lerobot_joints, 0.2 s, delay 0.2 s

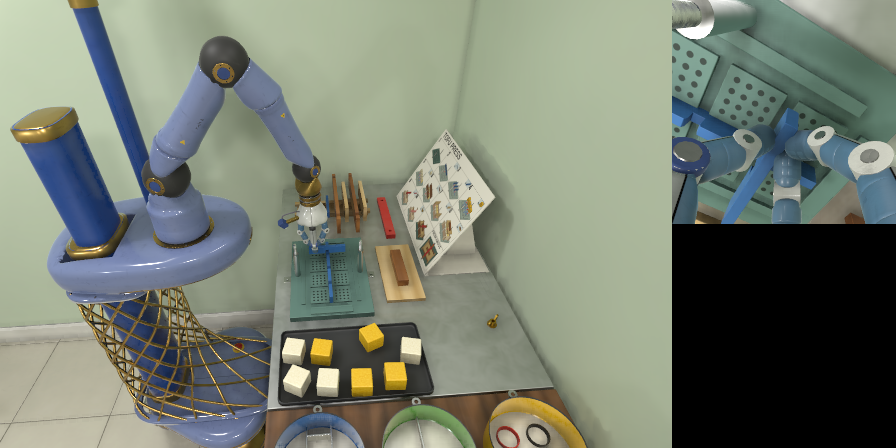R joints 16 31 22 130 -38 24 -50, 412 9 71, 3 -5 -100, 2 100 -5, 4, tips 0 -15 146, 7 5 144, -4 5 145. Torso joints 575. Base. Camera 420 -879 817, 5 80 -60, 100 -8 -2
{"j1.pos": 16.0, "j2.pos": 31.2, "j3.pos": 22.3, "j4.pos": 130.0, "j5.pos": -38.1, "j6.pos": 23.8, "j7.pos": -50.5, "grip.pos": 3, "thumb_x.pos": 0.0, "thumb_y.pos": -14.7, "thumb_z.pos": 146.4, "index_x.pos": 7.4, "index_y.pos": 5.2, "index_z.pos": 144.2, "middle_x.pos": -4.4, "middle_y.pos": 5.2, "middle_z.pos": 145.4, "t1.pos": 574.8, "forward.pos": 0.0, "left.pos": 0.0, "turn_left.pos": 0.0}

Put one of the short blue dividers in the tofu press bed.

{"j1.pos": 11.3, "j2.pos": 33.0, "j3.pos": 18.9, "j4.pos": 128.7, "j5.pos": -40.4, "j6.pos": 24.5, "j7.pos": -45.9, "grip.pos": 0, "thumb_x.pos": 0.0, "thumb_y.pos": -2.1, "thumb_z.pos": 139.4, "index_x.pos": -3.7, "index_y.pos": -2.3, "index_z.pos": 136.6, "middle_x.pos": 7.8, "middle_y.pos": -5.7, "middle_z.pos": 136.3, "t1.pos": 574.8, "forward.pos": 0.2, "left.pos": 0.1, "turn_left.pos": 0.0}
